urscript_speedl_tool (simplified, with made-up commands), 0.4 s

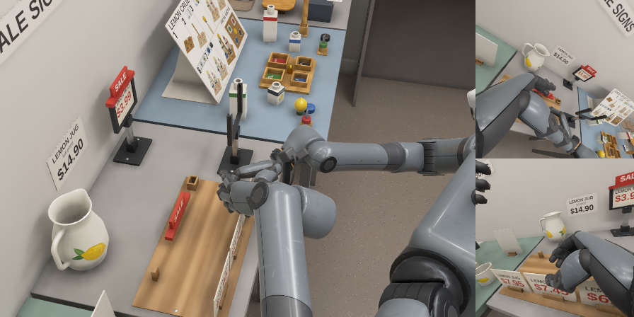R -1 944 796, -29 59 -75, -95 -15 26, 23, tips 16 27 123, 25 67 124, 6 66 125, -14 67 121. L 25 739 716, 12 36 93, 93 -37 3, 96, tips 17 13 122, 29 -106 123, 6 -107 125, -18 -107 121. Camera 1059, 0 70 71, 100 1 0

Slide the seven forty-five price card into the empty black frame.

right: speedl(in_tool([-0.028, -0.009, 0.084, 0.00, 0.00, 0.00]), a=5)
right: rq_move(225)
right: set_thumb([0.000, 0.018, -0.003])
right: set_index([0.000, -0.008, -0.003])
right: set_middle([0.000, -0.005, -0.003])
right: set_ring([0.000, -0.005, 0.000])
left: speedl(in_tool([0.000, 0.000, 0.000, 0.00, 0.00, 0.00]), a=5)
left: rq_move(0)
left: set_thumb([0.000, 0.000, 0.000])
left: set_index([0.000, 0.000, 0.000])
left: set_middle([0.000, 0.000, 0.000])
left: set_ring([0.000, 0.000, 0.000])
